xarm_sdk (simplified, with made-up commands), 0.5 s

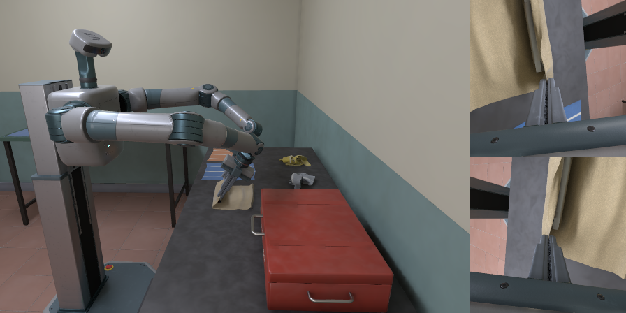R 577 -50 53, -50 9 -86, 86 0 -50, 2. L 580 143 61, -50 -9 -86, -86 0 51, 2. Base. Camera 685 -1274 625, -4 95 -31, 100 4 -1
right.set_servo_cartesian([576.5, -49.6, 52.8, -149.6, -4.4, 87.2])
right.set_gripper_position(15)
left.set_servo_cartesian([579.7, 143.2, 61.3, 149.6, -4.4, -87.8])
left.set_gripper_position(12)
base.move(0.0, 0.0, 0.0)

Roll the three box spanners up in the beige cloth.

right.set_servo_cartesian([588.8, -48.9, 31.9, -141.0, -4.0, 86.5])
right.set_gripper_position(1)
left.set_servo_cartesian([590.6, 142.9, 31.0, 140.9, -3.8, -87.0])
left.set_gripper_position(15)
base.move(-0.2, 0.1, 0.0)
